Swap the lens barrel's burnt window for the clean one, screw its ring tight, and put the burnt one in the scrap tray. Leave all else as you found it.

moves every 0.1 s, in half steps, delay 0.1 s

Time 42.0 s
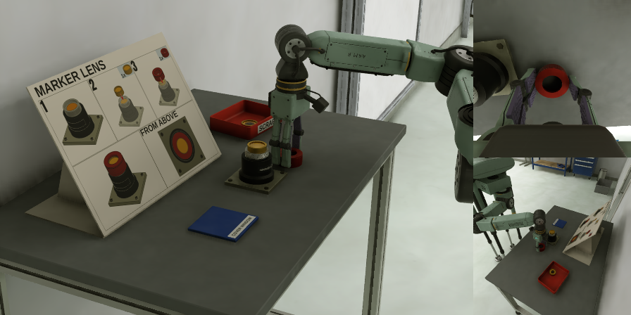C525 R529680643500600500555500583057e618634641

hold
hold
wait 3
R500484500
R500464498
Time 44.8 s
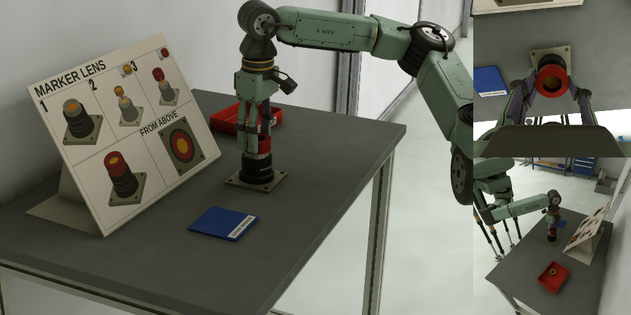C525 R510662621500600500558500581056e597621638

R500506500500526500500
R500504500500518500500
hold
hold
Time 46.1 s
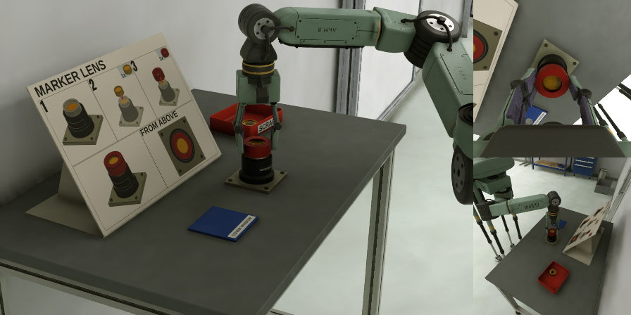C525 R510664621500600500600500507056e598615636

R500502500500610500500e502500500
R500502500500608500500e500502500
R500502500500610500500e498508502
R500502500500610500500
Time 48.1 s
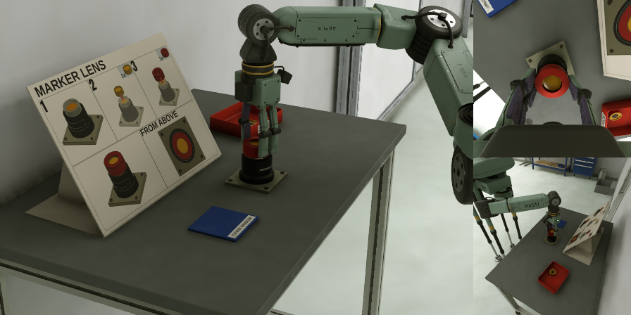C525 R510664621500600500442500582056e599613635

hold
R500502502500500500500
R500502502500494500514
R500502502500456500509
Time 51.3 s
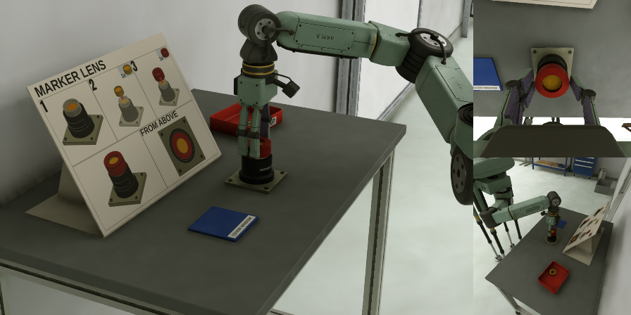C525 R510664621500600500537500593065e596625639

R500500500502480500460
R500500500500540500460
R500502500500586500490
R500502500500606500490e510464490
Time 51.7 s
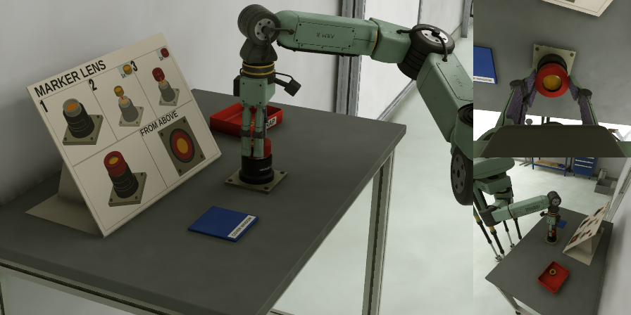C525 R510664621500600500539500592057e597623639

R500502500500612500490
R500502500500612500500
R500502500500610500500e503492497
R500502500500608500500
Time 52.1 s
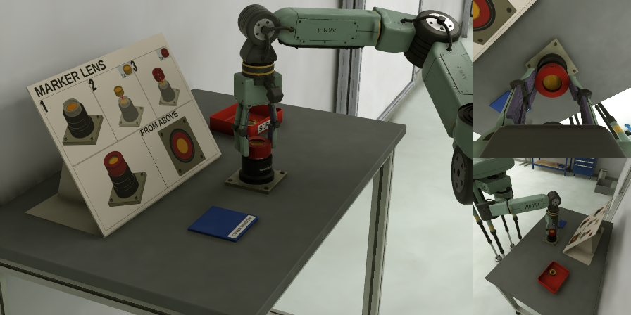C525 R510664621500600500594500533056e598615636

R500502500500610500500e502500500
R500502500500610500500e502504502
R500502500500610500500e501508504
R500502500500610500500e500504502
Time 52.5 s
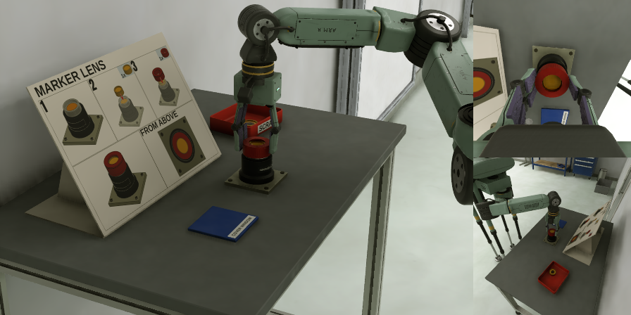C525 R510664621500600500588500452056e598615636

R500502500500608500500e506496499
R500502500500608500500e502504502
R500502500500610500500e502502502
R500502500500612500500e500506502
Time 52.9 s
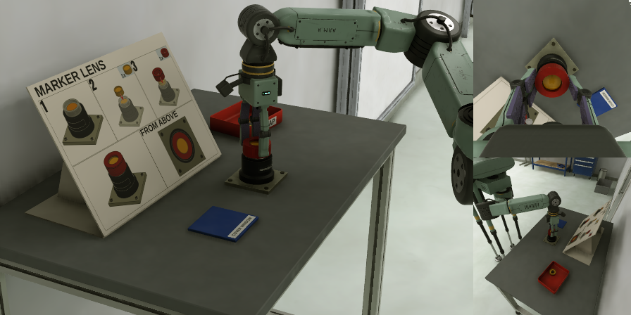C525 R510664621500600500525500403056e598615636

R500502500500610500500
R500502500500608500500e500504502
R500502500500612500500e500502502
R500502500500610500500e499510504
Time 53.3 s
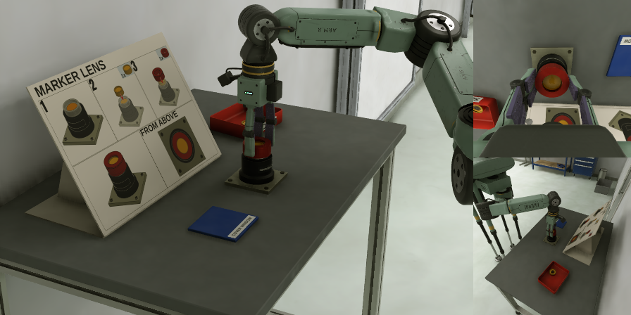C525 R510664621500600500445500416056e599615636

R500502500500610500500
R500502500500610500500e500500500
R500502500500612500500e500504502
R500502500500612500500e500498498
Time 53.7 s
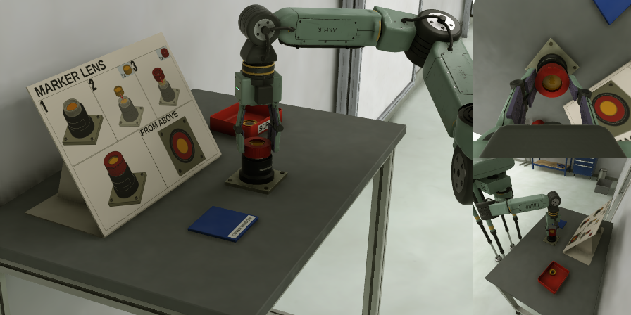C525 R510664621500600500401500484056e599614636

R500502500500602500500e498502500
R500502500500564500500
hold
hold
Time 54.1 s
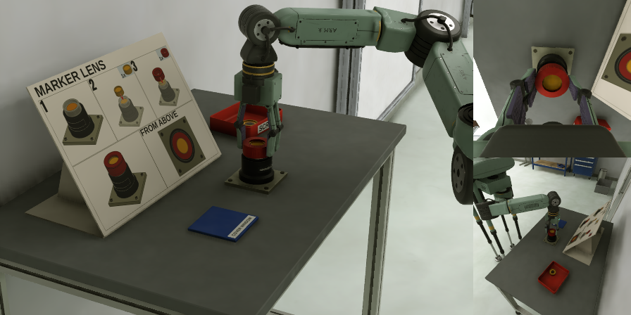C525 R510664621500600500409500542056e599615636

hold
R500502500500454500514
R500502500500408500509e493536514
R500502500500388500500
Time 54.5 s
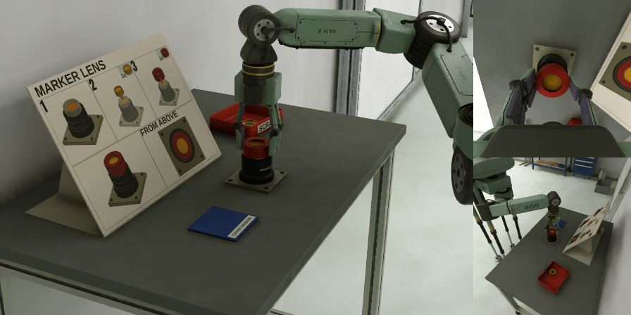C525 R510665621500600500405500531058e598616636

R500500500500390500500
R500498500500390500500
R500500500500390500500e496506501
R500500500500392500500
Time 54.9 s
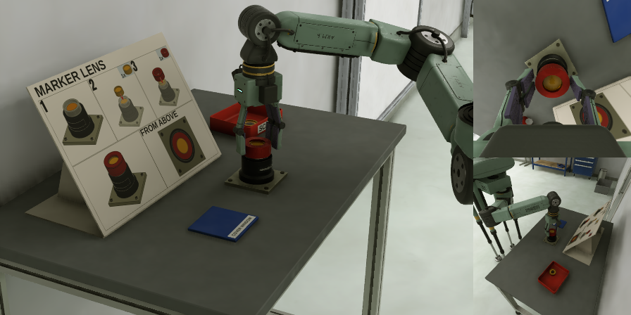C525 R510665621500600500419500441066e597623639

R500498500500390500500e496506501
R498500500500392500500e502492498
R500500500500390500500
R500500500500390500500e500500500
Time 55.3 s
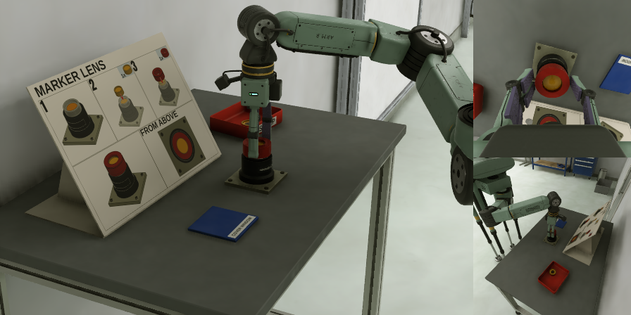C525 R510665621500600500488500401066e596623639

R500502500500390500500e502496500
R500500500500388500500
R500498500500388500500e502498500
R500500500500390500500
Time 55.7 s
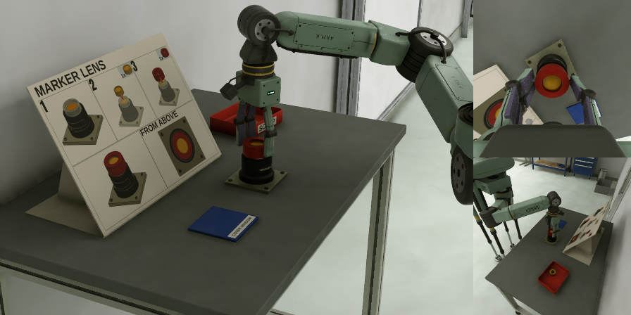C525 R510665621500600500565500424066e596624639

R500500500500390500500e502504502
R500500500500392500500e502492498
R500500500500390500500
R500500500500388500500e502492498
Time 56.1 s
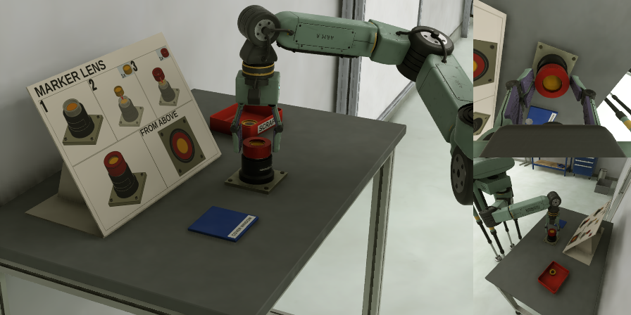C525 R510665621500600500600500497066e596624639

R500500500500390500500
R500498500500392500500e498502500
R500500500500388500500e500494498
R500502500500392500500
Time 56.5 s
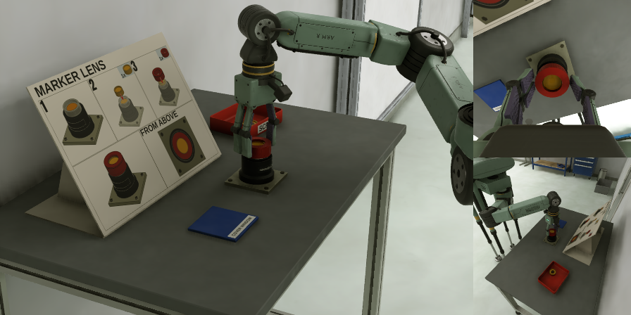C525 R510664621500600500576500565066e596624639

R500500500500398500460
R500500500500434500460
R500500500500478500460
R500500500500538500460e503482495
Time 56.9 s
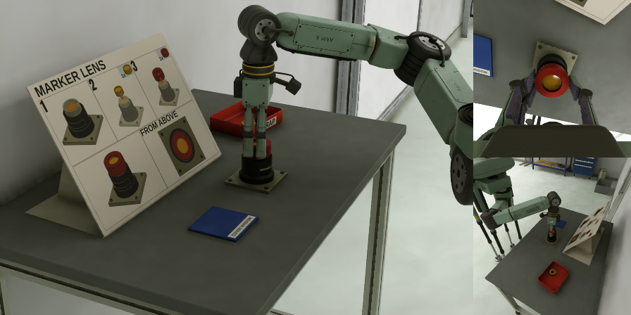C525 R510665621500600500517500599057e596627640

R500500500500586500490
R500500500500606500490
R500500500500612500490
R500500500500610500500
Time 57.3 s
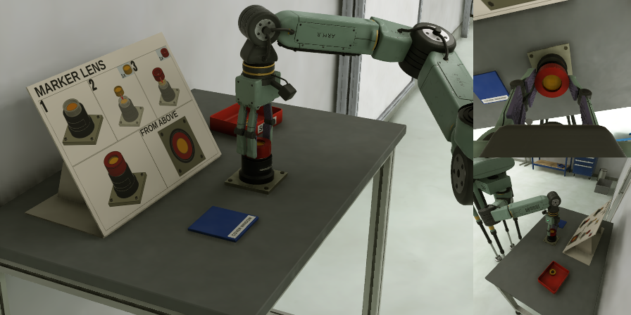C525 R510665621500600500564500577056e597622638

R500502500500612500500
R500502500500612500500
R500502500500610500500e501490496
R500502502500610500500
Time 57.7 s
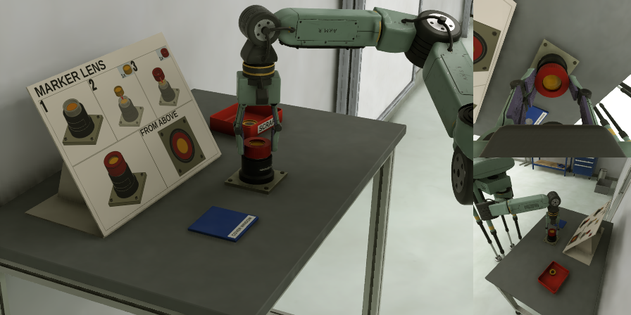C525 R510665621500600500600500495056e599615636

R500502502500610500500e498504502
R500502502500612500500
R500502502500612500500e497508503
R500502502500612500500e498504500
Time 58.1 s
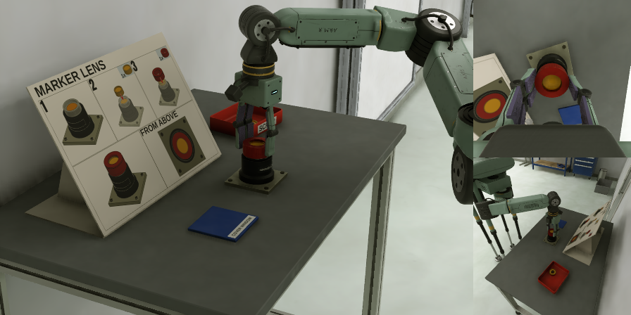C525 R510665621500600500563500423056e599614636

R500502502500610500500e498504500
R500502502500610500500e498500500
R500502502500610500500e498506502
R500502502500610500500e500504502
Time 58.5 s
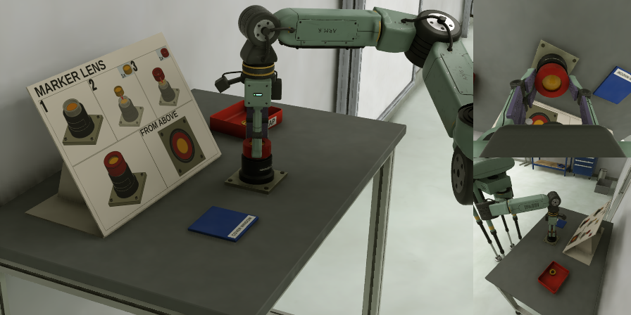C525 R510665621500600500485500401056e599615636

R500502502500610500500e502494498
R500502502500612500500e500502502
R502502502500610500500e500504502
R502502500500610500500e500506502
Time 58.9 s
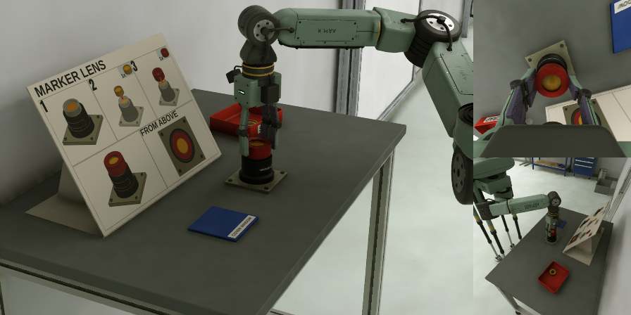C525 R510665621500600500417500444056e598615636

R502502500500610500500
R500502500498612500500e500504502
R502502500500602500500e501508504
R500502500500566500500
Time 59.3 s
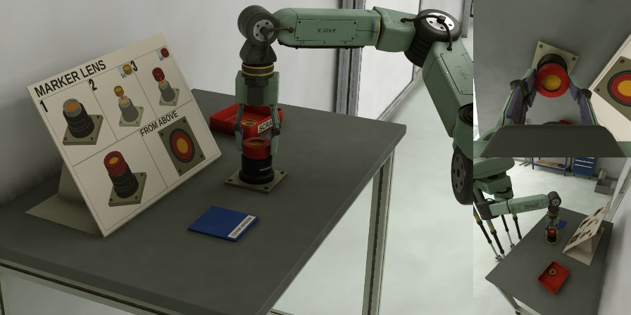C525 R510665621500600500403500523056e598614636

hold
hold
hold
R500502500500454500515
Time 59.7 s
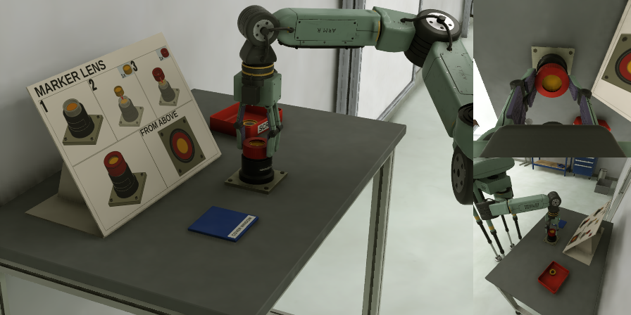C525 R510665621500600500409500541056e598614636

R500502500500408500509
R500500500500390500500
R500498500500390500500
R500500498500390500500
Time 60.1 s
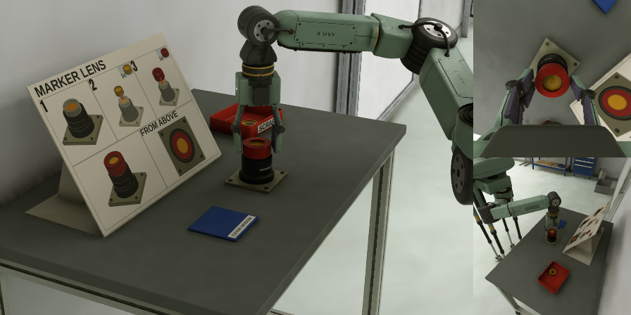C525 R510665621500600500402500478065e598619638

R500500500500390500500
R500500500500392500500e500506502
R500500500500392500500
R500500500500392500500e500500500
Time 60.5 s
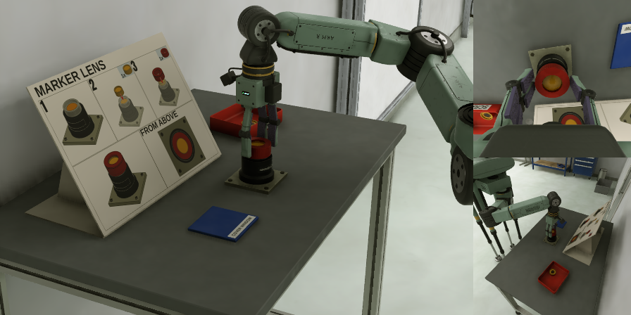C525 R510665621500600500450500413065e596624639

R500500500500390500500e500494498
R500500500500390500500
R500500500500390500500e502496500
R500500500500392500500
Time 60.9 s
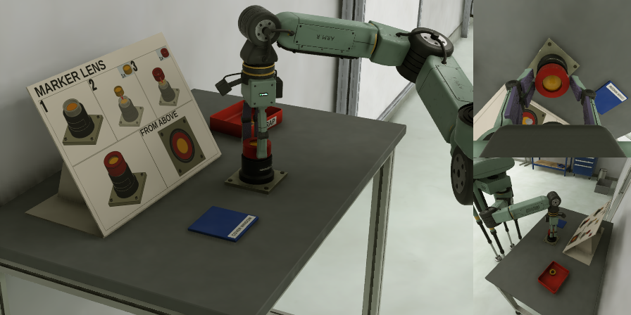C525 R510665621500600500530500405065e596624639

R500498500500390500500e498504500
R500500500500390500500e502494498
R500502500500392500500
R500500500500392500500e500498500
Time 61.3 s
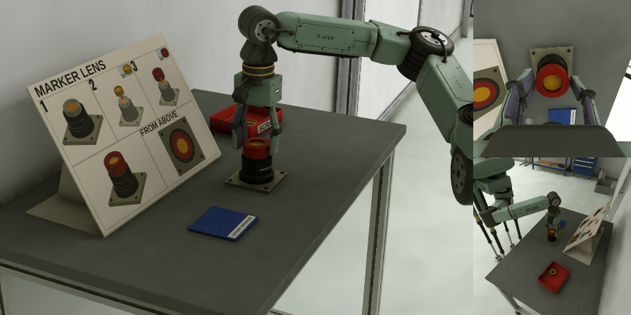C525 R510665621500600500590500457065e597624639

R500500500500390500500e500494498
R500500500502390500500e502498500
R500500500500390500500e502494498
R500500500500390500500
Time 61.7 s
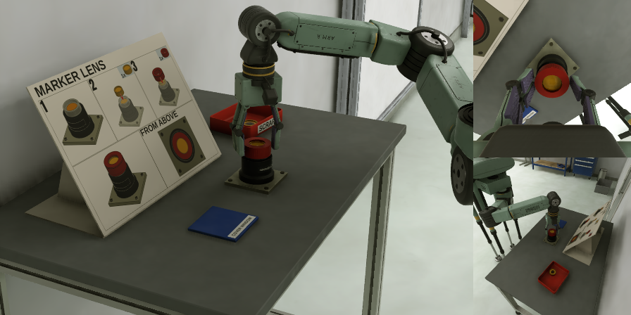C525 R510665621500600500596500528065e597624639

R500498502500392500500e500500500
R500500500500392500500e500494498
R500500500502398500460
R500500500502432500460
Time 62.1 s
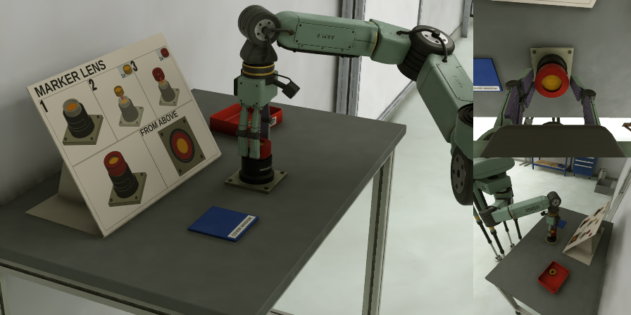C525 R510665621500600500537500593065e597623639

R500500500500478500460
R500500500500536500460
R500500500500580500490
R500502500500600500490
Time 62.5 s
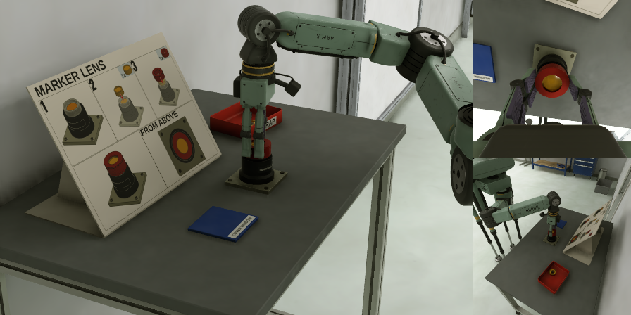C525 R510665621500600500536500593057e596624639

R500502500500602500490e510466490
R500502500500600500500
R500502500500602500500
R500502500500604500500e505484495
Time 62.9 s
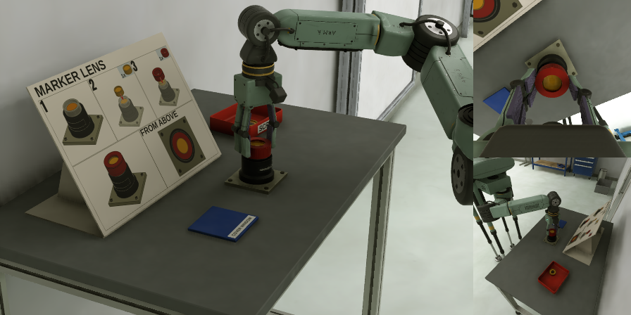C525 R510665621500600500591500542056e598617637

R500502500500602500500e502498500
R500502500500604500500
R500502500500602500500e502502502
R500502500500600500500
